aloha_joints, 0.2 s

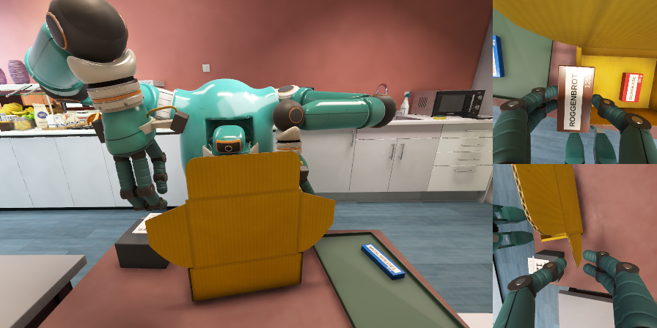R joints 106 51 -75 68 -67 100 -130, 537 -162 1057, -19 13 -97, 97 -12 -20, 24, tips 0 -21 145, 12 20 147, -12 20 147. L joints 86 53 -67 116 -103 89 -10, 439 108 927, 16 -1 -99, -1 -100 1, 47, tips 0 32 145, 12 -32 147, -12 -32 147. Torso joints 466. Base. Camera 889 -68 1212, -94 15 -31, 17 99 -3
[1.495, 0.922, -1.163, 2.019, -1.790, 1.559, -0.179, 0.37, 0.000, 0.032, 0.145, 0.012, -0.032, 0.147, -0.012, -0.032, 0.147, 1.847, 0.893, -1.312, 1.183, -1.175, 1.737, -2.275, 0.19, 0.000, -0.021, 0.145, 0.012, 0.020, 0.147, -0.012, 0.020, 0.147, 0.466, 0.000, 0.000, 0.000]

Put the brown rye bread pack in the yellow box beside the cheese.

[1.538, 0.766, -1.188, 1.940, -1.811, 1.586, -0.101, 0.26, 0.000, 0.022, 0.143, 0.012, -0.023, 0.145, -0.012, -0.024, 0.145, 1.847, 0.894, -1.311, 1.184, -1.175, 1.737, -2.275, 0.19, 0.000, -0.020, 0.145, 0.012, 0.020, 0.147, -0.012, 0.020, 0.147, 0.466, 0.000, 0.000, 0.000]
